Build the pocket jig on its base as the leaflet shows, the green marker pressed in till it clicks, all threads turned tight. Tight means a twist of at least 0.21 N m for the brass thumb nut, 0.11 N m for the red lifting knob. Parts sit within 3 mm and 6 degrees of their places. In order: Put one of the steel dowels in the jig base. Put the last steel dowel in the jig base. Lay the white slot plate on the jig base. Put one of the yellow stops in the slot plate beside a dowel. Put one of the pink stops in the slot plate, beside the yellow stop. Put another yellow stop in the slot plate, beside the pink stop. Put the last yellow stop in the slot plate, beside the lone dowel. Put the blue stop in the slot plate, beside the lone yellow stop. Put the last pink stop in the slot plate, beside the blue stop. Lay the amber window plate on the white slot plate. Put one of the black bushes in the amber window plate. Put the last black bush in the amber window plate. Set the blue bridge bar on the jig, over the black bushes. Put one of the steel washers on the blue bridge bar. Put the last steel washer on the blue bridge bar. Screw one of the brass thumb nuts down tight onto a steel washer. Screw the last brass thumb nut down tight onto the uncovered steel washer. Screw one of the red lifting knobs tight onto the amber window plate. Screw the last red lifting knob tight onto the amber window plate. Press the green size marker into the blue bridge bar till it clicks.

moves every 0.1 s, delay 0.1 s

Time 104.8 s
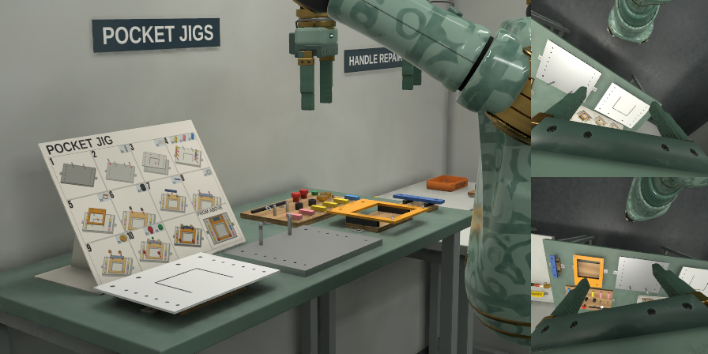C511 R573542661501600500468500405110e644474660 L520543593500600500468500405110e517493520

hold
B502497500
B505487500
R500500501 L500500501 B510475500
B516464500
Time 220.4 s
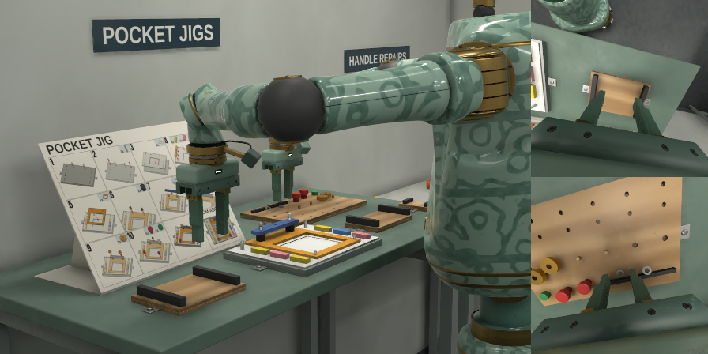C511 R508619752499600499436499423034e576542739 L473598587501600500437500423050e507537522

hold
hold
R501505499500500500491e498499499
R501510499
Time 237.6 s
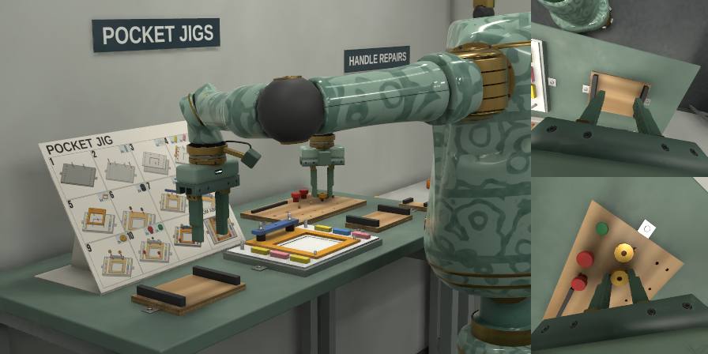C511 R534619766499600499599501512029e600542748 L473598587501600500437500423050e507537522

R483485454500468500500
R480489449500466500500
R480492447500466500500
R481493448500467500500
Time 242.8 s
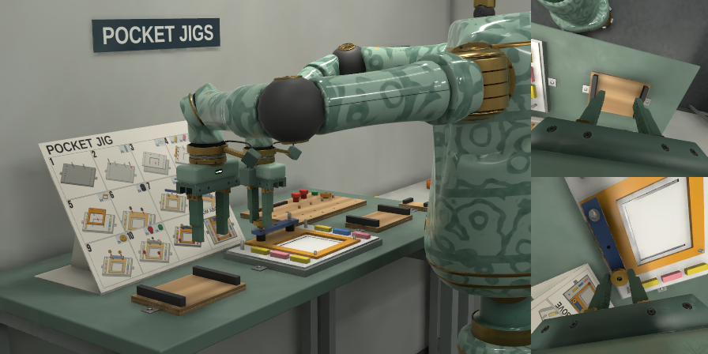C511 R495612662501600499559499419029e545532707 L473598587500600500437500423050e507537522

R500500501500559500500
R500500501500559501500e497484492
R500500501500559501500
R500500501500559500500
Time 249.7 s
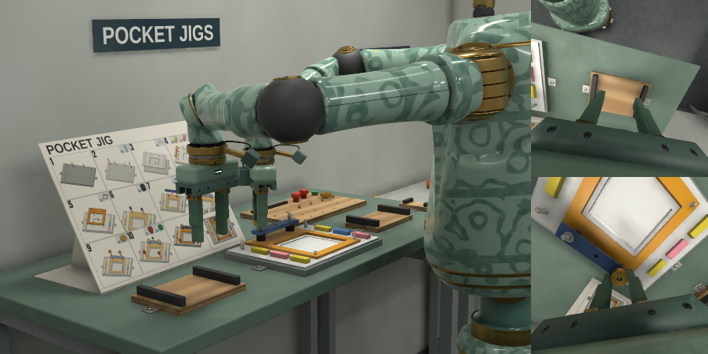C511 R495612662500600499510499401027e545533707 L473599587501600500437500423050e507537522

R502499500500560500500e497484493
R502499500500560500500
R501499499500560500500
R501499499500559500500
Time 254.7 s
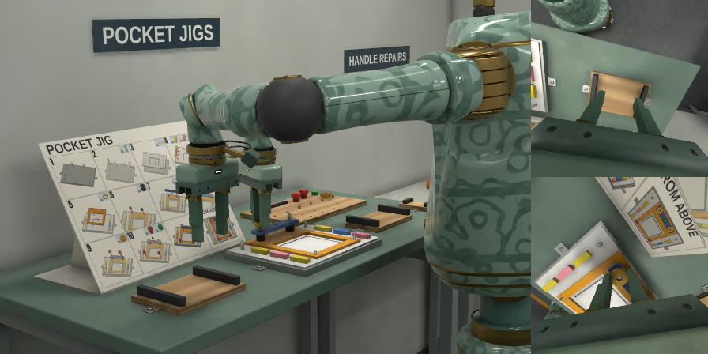C511 R495612663501600499456501590027e550552709 L473599587501600500437500423050e507536522

R501500498499537500500
R501500498499554500500
R501500498500560500500
R501500499499560500500
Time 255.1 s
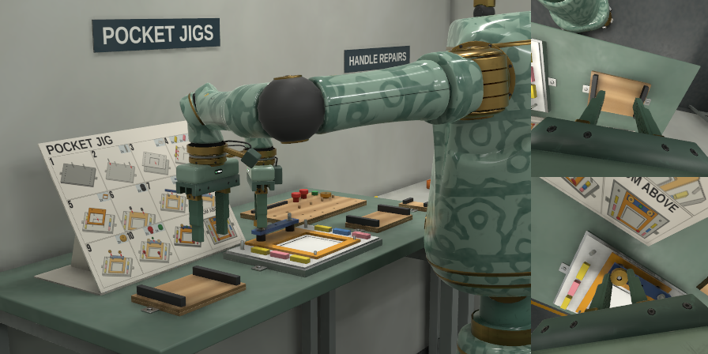C511 R495613663500600498500502600027e549551709 L473598587500600500437500423050e507536522

R501499499499561500500e497487501
R501499499499561500500
R501499499500560500500
R501499499500560500500
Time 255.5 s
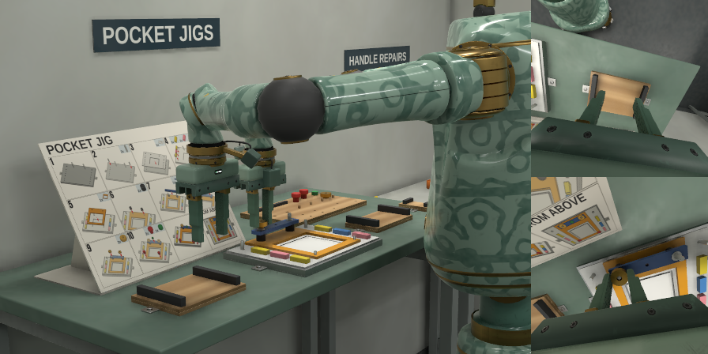C511 R495613662500600498579501562027e548546710 L473599587501600500437500423050e507536522

R501499500500560501500
R501499500500560501500
R501499500500560501500e497486499
R501499500500560501500
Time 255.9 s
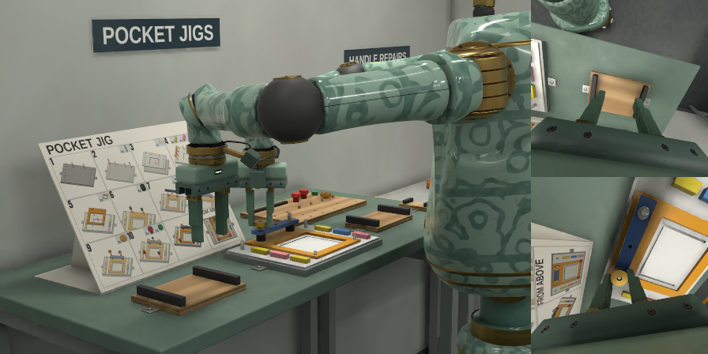C511 R495613662500600499597499477027e547541709 L473599587501600500437500423050e507536522

R502499500500560500500
R502499500500559500500
R502499500500560500500
R502499500500560500500e497484495
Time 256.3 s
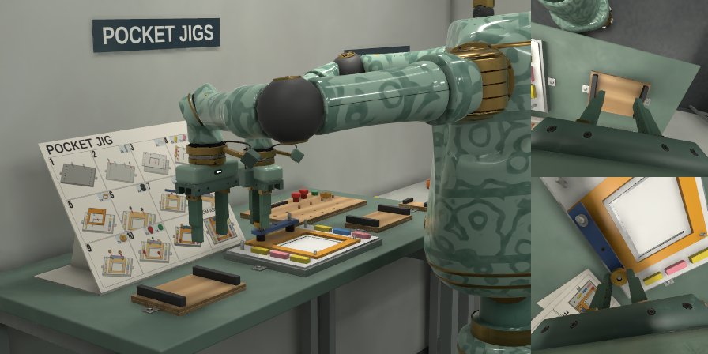C511 R495613662500600499543499410027e546536708 L472599587501600500437500423050e507537522

R502499500500560500500
R502499500500560500500
R502499500500560500500
R502499499500560500500
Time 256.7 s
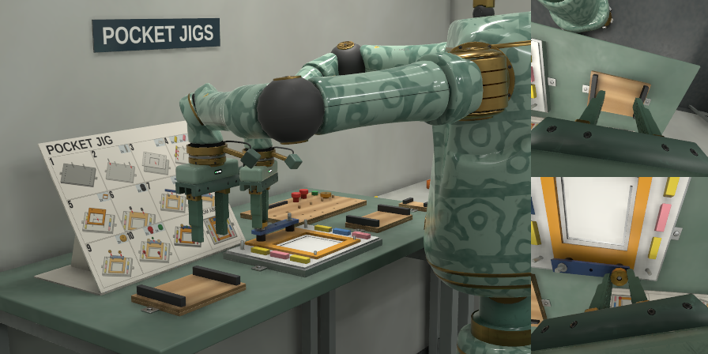C511 R495613662501600499456500410027e545530706 L473599587501600500437500423050e507537522

R502499499500560501500e498482492
R502499499500560501500
R502499499500560500500
R501499499500546500500
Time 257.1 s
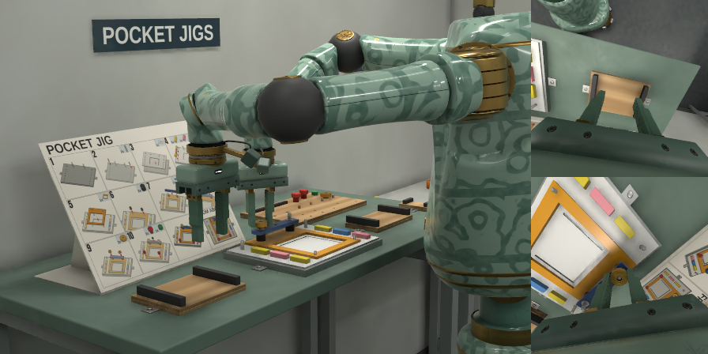C511 R495613662501600499402501479027e544523703 L473599587501600500437500423050e507537522

R501499499500522500500
hold
hold
R501499499500500500512
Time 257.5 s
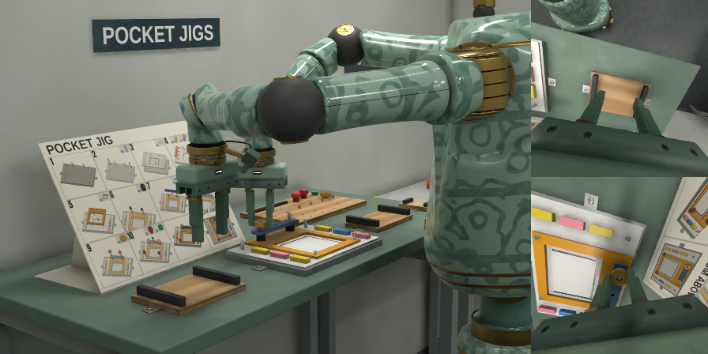C511 R495613662501600499402502521027e543521701 L473599587501600500437500423050e507537522

hold
hold
hold
R500499500500495501500
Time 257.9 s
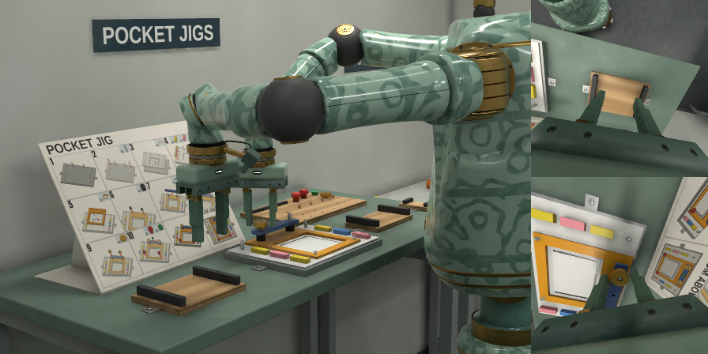C511 R495613662501600499402502521039e543521700 L473598587501600500437500423050e507537522

R500499500500475500500
R501499500500453500500
R501500500499442500500
R500500500499440500500
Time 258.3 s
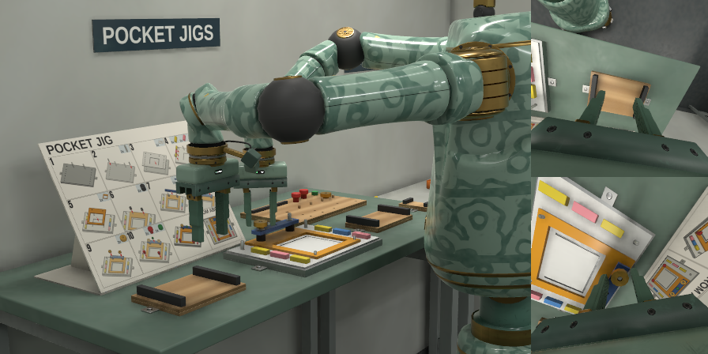C511 R495613662501600499401501485039e544523703 L473598587501600500437500423050e507537522

R500500500500440500500e502513506
R501500500500440500500
R501500500500441500500
R501500500500441500500
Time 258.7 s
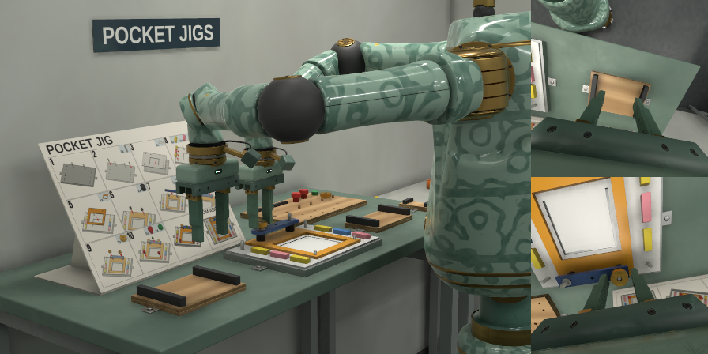C511 R495613662501600498450499413039e545530706 L473598587501600500437500423050e507536522

R500500500500440500500
R501500500500440500500
R501499499500441500500
R501499499500440500500
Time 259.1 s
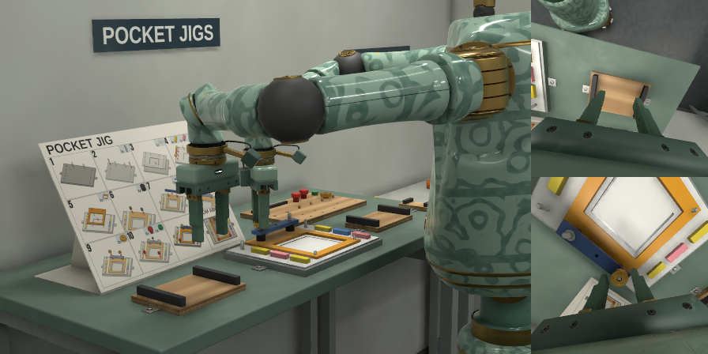C511 R495613662501600498537498407039e546536708 L473599587501600500437500423050e507537522

R500500500500440501500e502509502
R500500500500441501500
R500499500500440500500
R501500500500440500500
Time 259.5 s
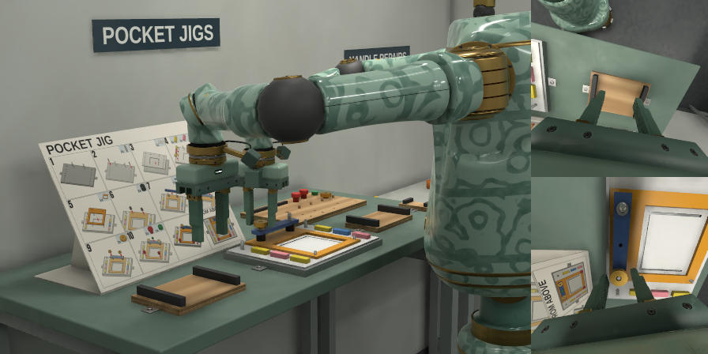C511 R495613662500600498595499470039e547541709 L473598587501600500437500423050e507536522

R501500500500440500500
R501500500500440500500
R501500499500440500500
R500500499500440501500
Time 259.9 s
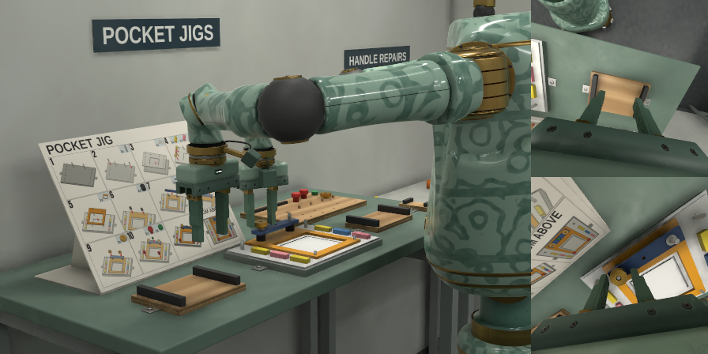C511 R495613662501600498582500557039e548546709 L473598587501600500437500423050e507537522

R500500500500440501500
R501499500500441500500
R501499500500441500500
R501500499499444500500
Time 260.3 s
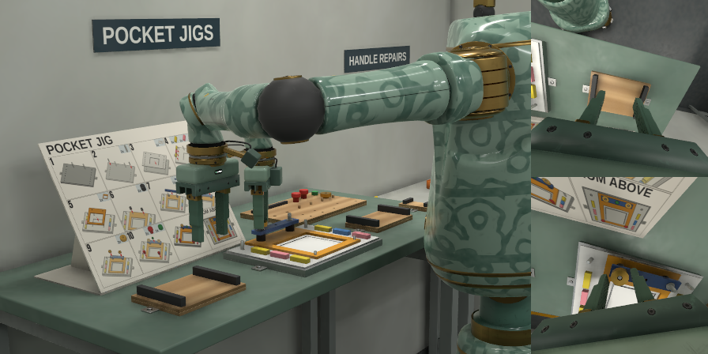C511 R495613662501600499508501600039e549551709 L473598587501600500437500423050e507537522

R500500500499465500500
R500500500500487500500
hold
hold
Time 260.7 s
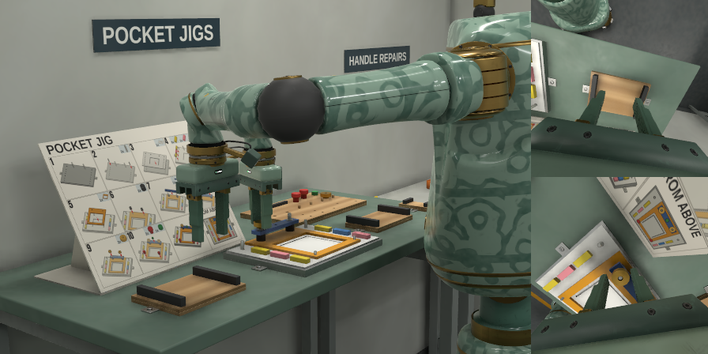C511 R495613662501600498455502589039e550554708 L473598587501600500437500423050e507536522

R501499500500501500461
hold
hold
hold
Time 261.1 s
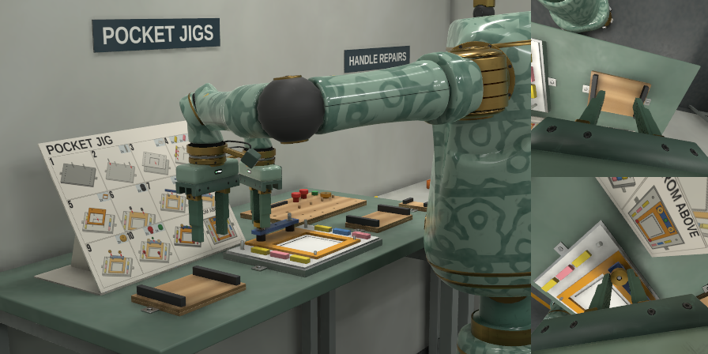C511 R495613663501600499456502590028e550553709 L473598587501600500437500423050e507536522

R501500498500504500500
R501500498499525500500
R501500498499547501500
R501500498500558501500e498488503
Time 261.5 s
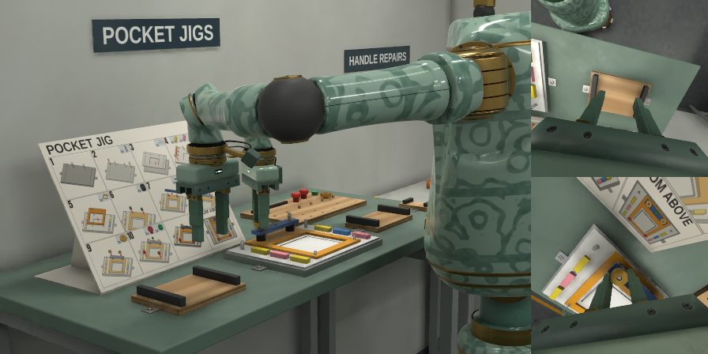C511 R495613663501600498479502598027e550553709 L473598587501600500437500423050e507536522

R501500498500560500500
R500500499499560500500
R500500499499560500500
R500500499500560500500
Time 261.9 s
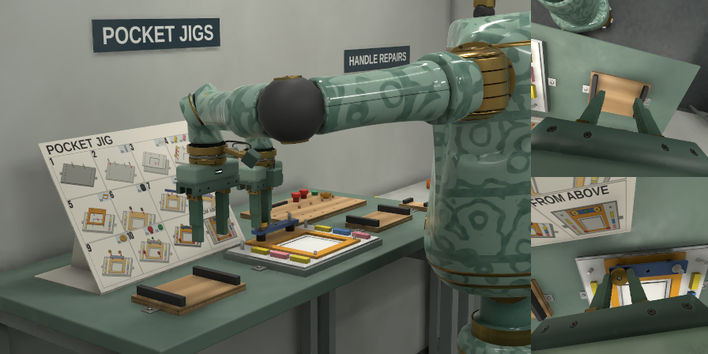C511 R495613662500600498563501578027e549548710 L473598587501600500437500423050e507537522

R501499499500560500500
R501499500500560501500
R501499500500560501500e498486501
R501499500500560501500
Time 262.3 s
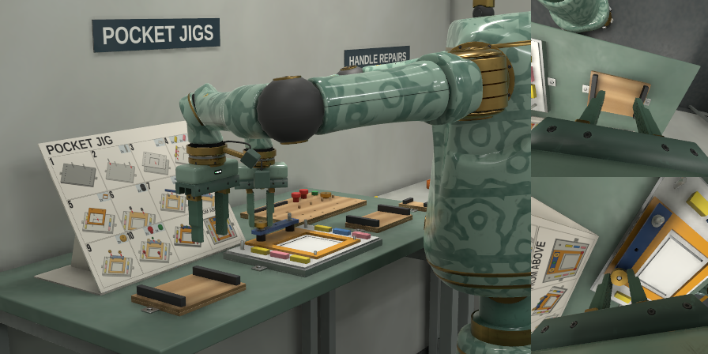C511 R495613662500600499600500499027e548544709 L472599587501600500437500423050e507537522

R501499500500560501500
R501499500500560500500
R502499500500560500500
R502499500500560500500
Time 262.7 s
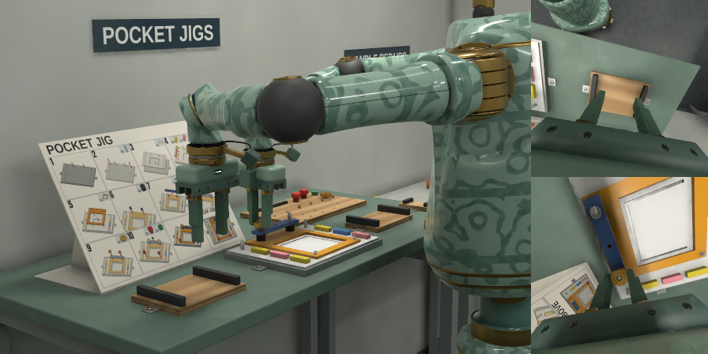C511 R495613662500600499562499421027e546539709 L473599587501600500437500423050e507537522

R502499500500560500500e497484496
R502499500500560500500
R502499500500560500500
R502499500500560500500
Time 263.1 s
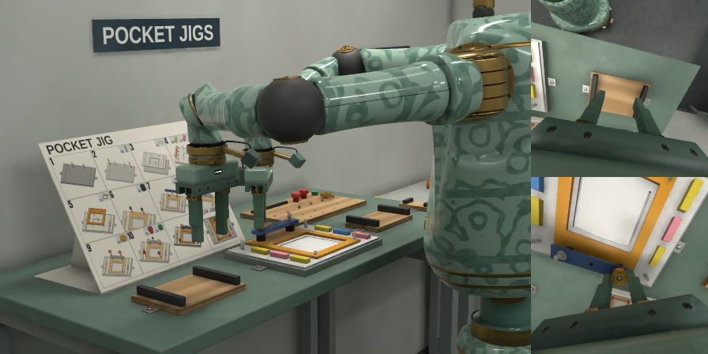C511 R495613662501600499477499403027e545533707 L473599587501600500437500423050e506537522

R502499499500560500500
R502499499500560501500
R502499499500559501500e498484493
R502499499500560500500
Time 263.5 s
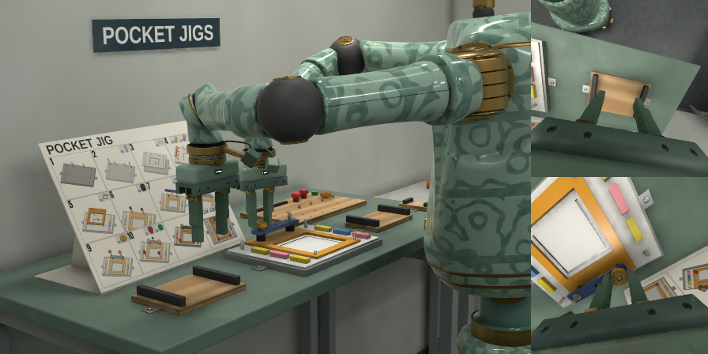C511 R495613662501600499410500457027e544528705 L473599587501600500437500423050e506537522

R501499499500556500500
R501499499500535501500
R501499499500513501500
hold
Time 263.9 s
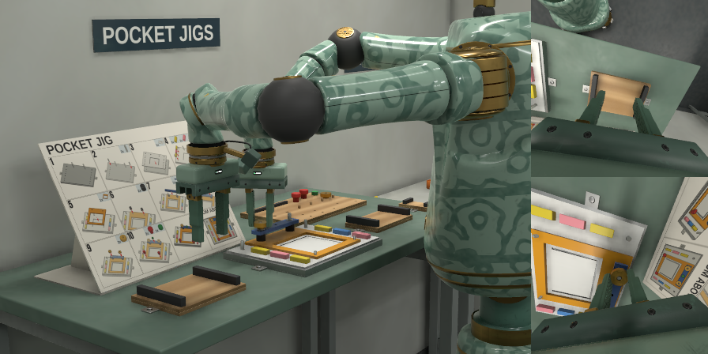C511 R495613662501600499402502520027e543522702 L473599587501600500437500423050e507537522

hold
R501499499500499500512
hold
hold
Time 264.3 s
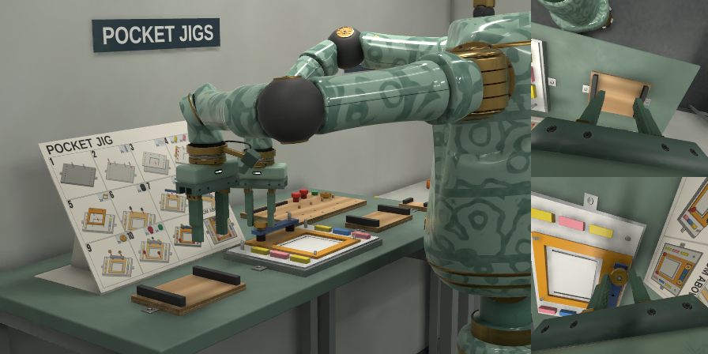C511 R495613662502600499402502521039e543522701 L473598587501600500437500423050e507537522

R500499500
R500499500500496501500
R500499500500475500500e501503503
R501500500500452500500
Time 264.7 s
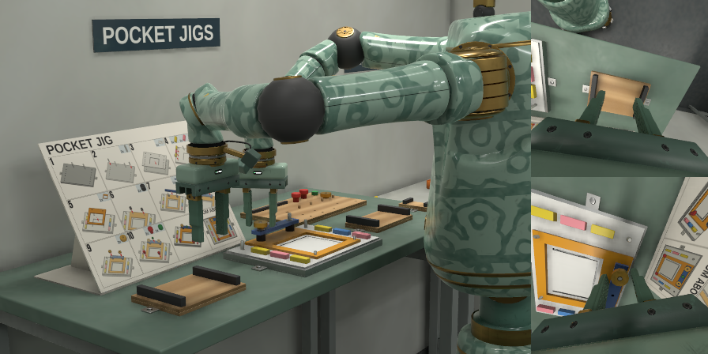C511 R495613662501600499401501514039e543522702 L473599587501600500437500423050e507537522

R501500500499442500500
R500500500499441500500
R500500500500440500500
R501500500500440500500
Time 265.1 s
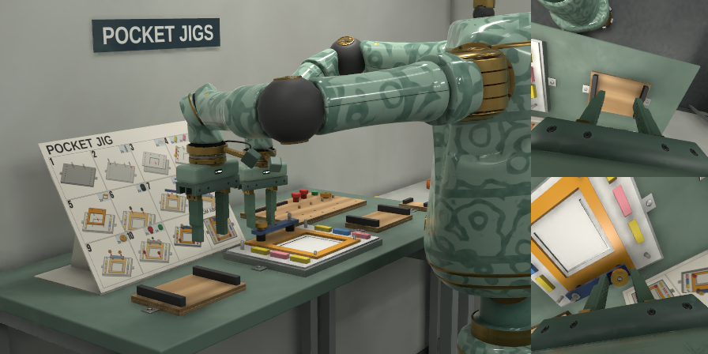C511 R495613662501600498424499435039e544528705 L473598587501600500437500423050e507537522

R501499500500440500500
R501500500500440500500
R501500500500440500500e502510503
R500500499500440500500
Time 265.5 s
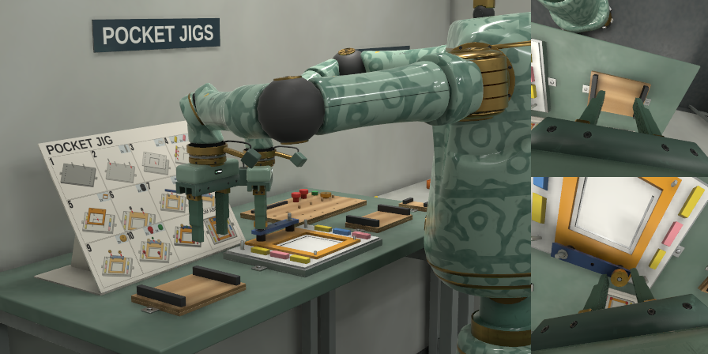C511 R495613662501600498504498400039e546534708 L473598587501600500437500423050e507537522

R500500499500440500500
R500500500500441500500
R501499500500440500500
R501499500500440500500
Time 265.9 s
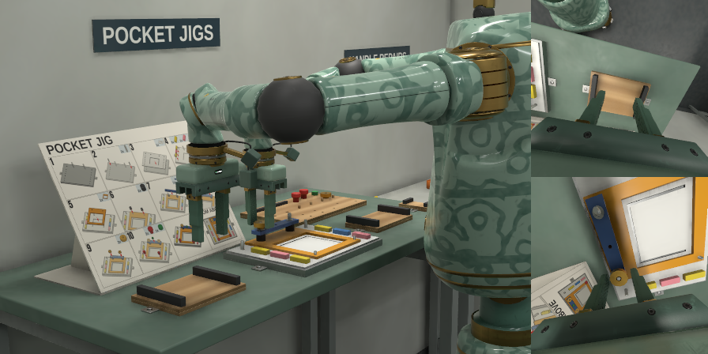C511 R495613662501600498581498441039e546539709 L473598587501600500437500423050e507537522

R501500500500440501500
R500500500500440501500
R500500500500440500500
R501500499500440500500
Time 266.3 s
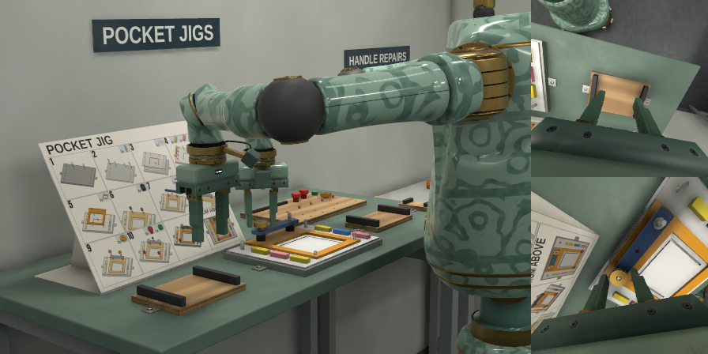C511 R495613662501600498597500526039e548545710 L473598587501600500437500423050e507537522

R501500499500440500500
R501499500500441500500
R500499500499441500500e502507500
R500500500499440500500
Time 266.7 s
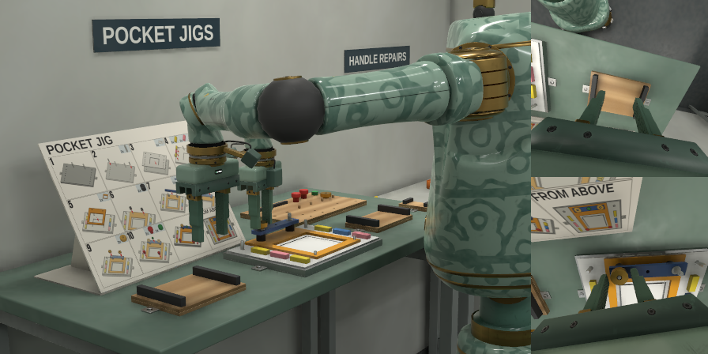C511 R495613662501600499540501592039e549550709 L473598587501600500437500423050e507537522

R501500500500440501500
R501500499500444501500
R500499500500465500500
R501500499500487500500
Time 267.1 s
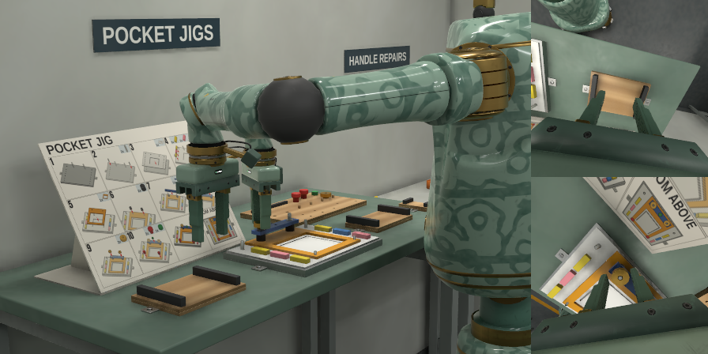C511 R495613662501600498459502591039e550553709 L473598587501600500437500423050e507537522

hold
hold
R500499500500501500461
hold
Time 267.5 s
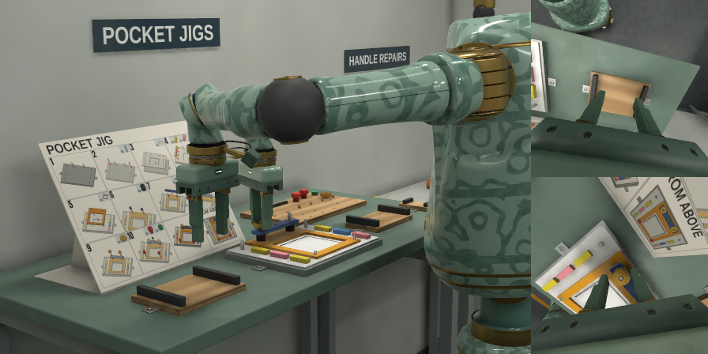C511 R495613662501600498455502589039e550554709 L473598587501600500437500423050e507537522

hold
hold
R501499498499504500500
R501499498499525500500
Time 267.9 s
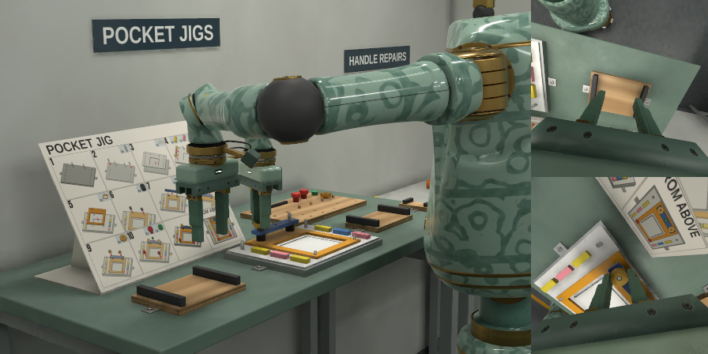C511 R495613663501600499456501590028e550554709 L473598587501600500437500423050e506537522

R501499498499547500500
R501499498500558500500
R501499498500560500500
R500499499500560500500
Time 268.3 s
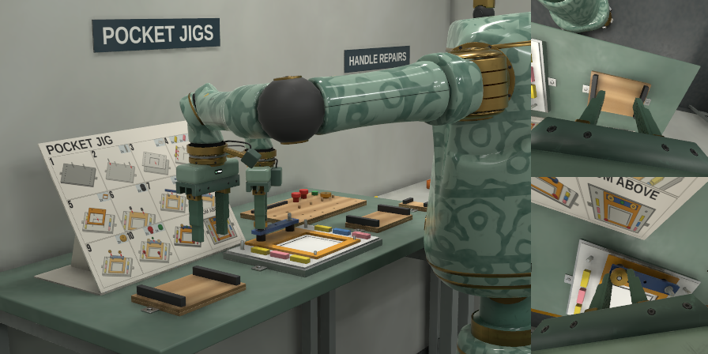C511 R495613662501600498523501597027e549552709 L473598587501600500437500423050e507537522

R500499499500560500500
R500499499500560500500e498486501
R501499500500560500500
R501499500500560501500
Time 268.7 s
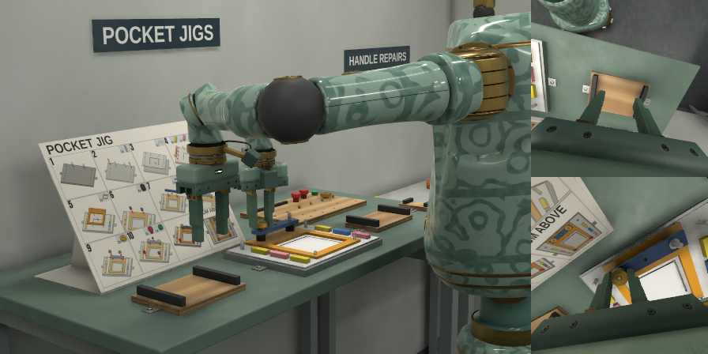C511 R495613662500600498590500543027e548547709 L473598587501600500437500423050e507537522

R501499500500560501500
R501499500500560500500
R501499500500560500500
R502499500500560500500
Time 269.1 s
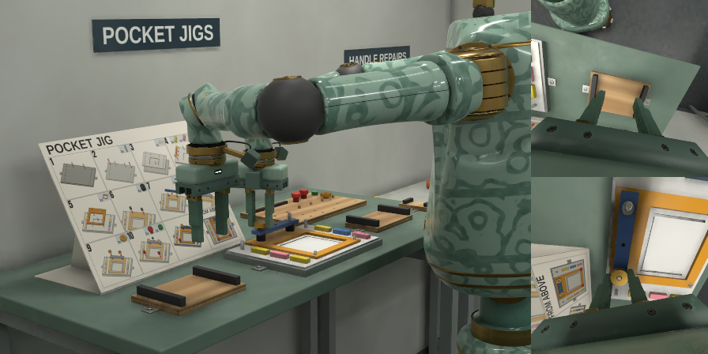C511 R495613662500600499590499456027e547542709 L473599587501600500437500423050e507537522

R502499500500561500500e497485498
R502499500500561500500
R502499500500563500500
R501499500500562500500
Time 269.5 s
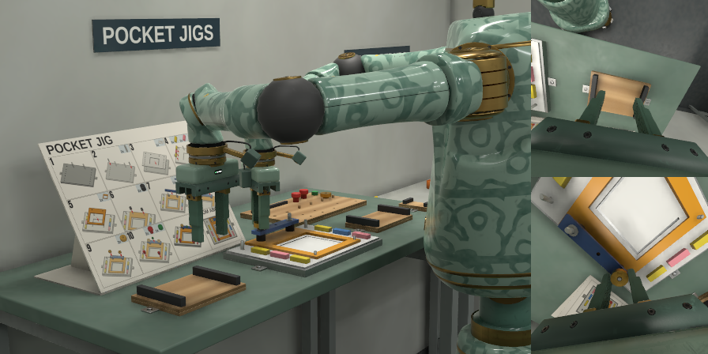C511 R495613662500600499524499403030e546537708 L473599587501600500437500423050e506537522

R500498500500562500500
R500498500500562500500
R500499500500561501500e497483493
R501499500500561501500
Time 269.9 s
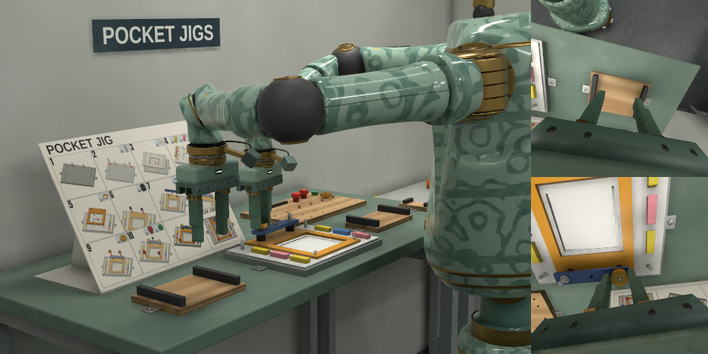C511 R495613662501600499438500422029e545532707 L473598587501600500437500423050e507537522

R501499500500561500500
R500498501500561500500
R500498501500558500500
R501499500500537500500
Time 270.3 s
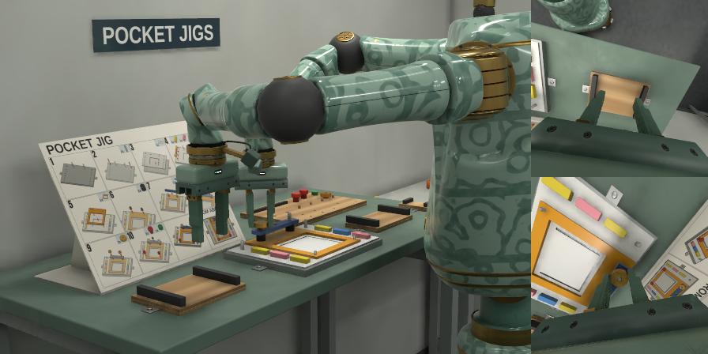C511 R495613662501600498400501499029e544525704 L473599587501600500437500423050e507536522

R501499500
hold
hold
R501499500500502500513
hold
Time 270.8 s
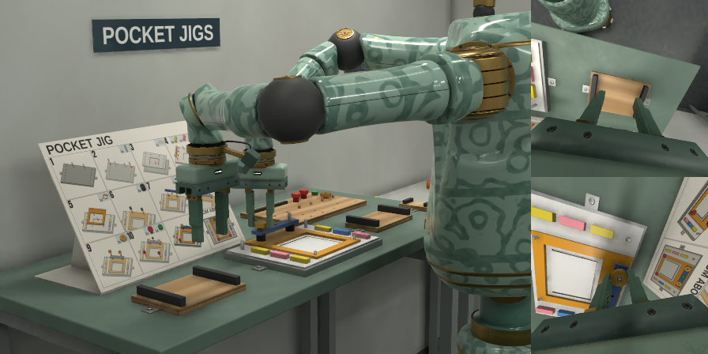C511 R495613662501600498402501519028e544523702 L473599587501600500437500423050e507536522

hold
hold
hold
hold
R502494503500496500500
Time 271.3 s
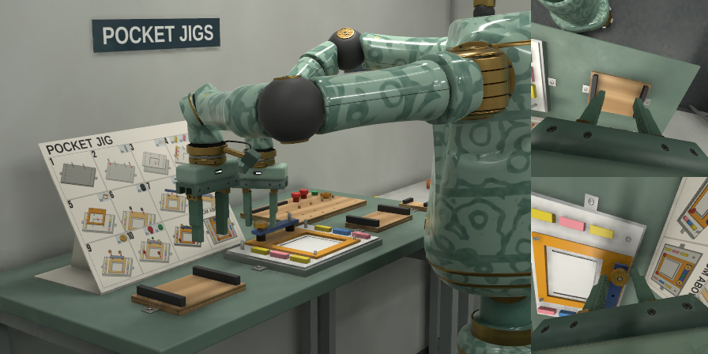C511 R495613662501600498402501521041e544523702 L473599587501600500437500423050e507536522

R503484507501490500500
R507481519501483500500
R513487534500476499500
R517495546500472499500
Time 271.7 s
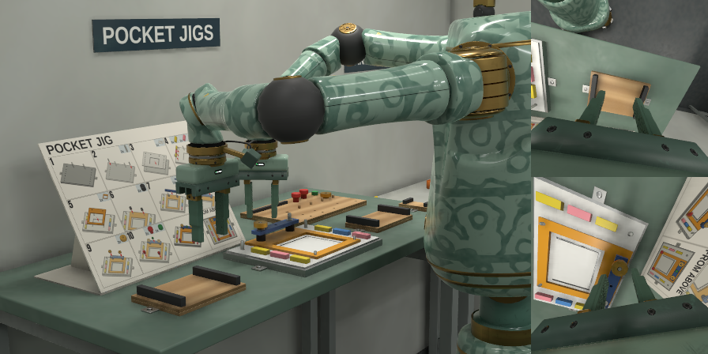C511 R496608666501600499400501507041e546520707 L473599587501600500437500423050e507536522

R519500552501471499500
R519501552501471499500
R520501551501471499500
R520502550500471499500
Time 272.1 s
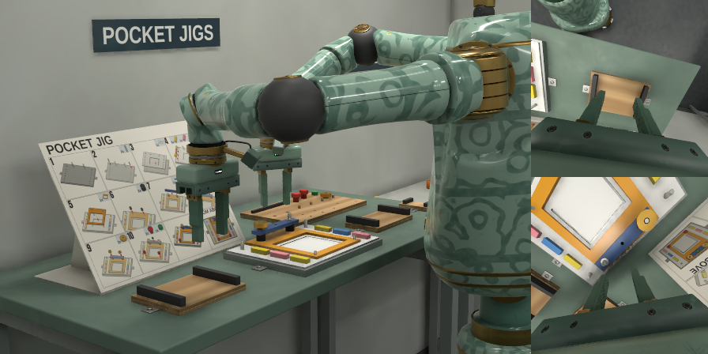C511 R504607687501600500407501464041e558522724 L473599587501600500437500423050e507537522

R519503551500472499500e532506528
R519503552501471500500
R519502551501471500500
R520502550500471499500
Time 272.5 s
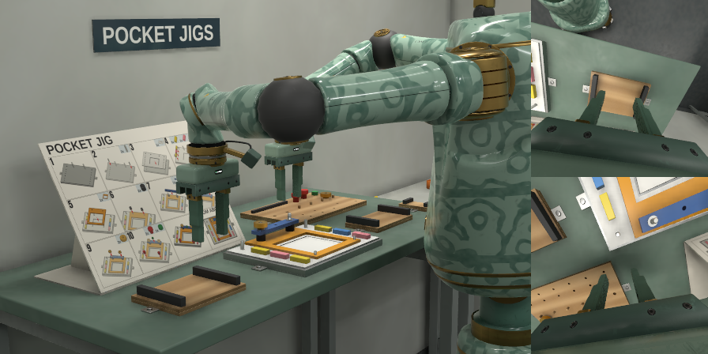C511 R512608709500600500430500428041e572525737 L473599587501600500437500423050e507537522

R520502551500471499500
R519503551501471499500
R519503551501471500500
R519503551500471500500
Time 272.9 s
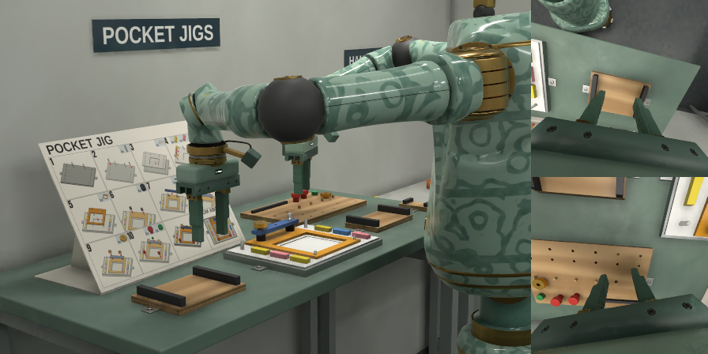C511 R521609731500600500467500406041e587529745 L473598587501600500437500423050e507537522

R519502551500471499500
R519503550500471499500
R520504550500471500500e514505504
R519505548500471500500e512503502
